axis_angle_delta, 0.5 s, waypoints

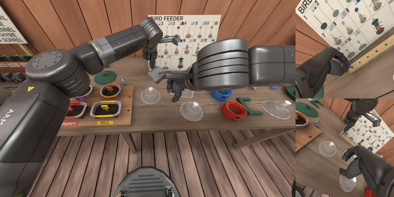R 426 -115 109, 4 1 -100, 100 1 4, 32, tips 15 23 124, 24 70 125, 7 71 125, -10 40 66, -21 39 59. L 684 -55 74, -1 0 -100, -100 7 1, 1, tips 15 -38 124, 24 -55 126, 6 -53 126, -9 -41 57, -21 -41 53. Base. Camera 176 -4 395, 63 -3 -77, -4 -100 1

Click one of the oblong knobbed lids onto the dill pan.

right position: 8.9 -7.0 -0.6; rotation: -0.05 0.20 0.98 8.1; gripper: 3.2; thumb: 0.0 0.0 0.0; index: 0.0 0.0 0.0; middle: 0.0 0.0 0.0; ring: 0.0 0.0 0.0; little: 0.0 0.0 0.0
left position: -3.3 7.0 6.6; rotation: 0.33 0.07 0.94 0.5; gripper: 0.0; thumb: 0.1 -1.1 -0.4; index: -0.1 0.6 -0.2; middle: -0.1 0.7 -0.3; ring: -0.1 -0.2 -0.1; little: 0.0 0.0 -0.1
base: 0.0 0.0 0.0
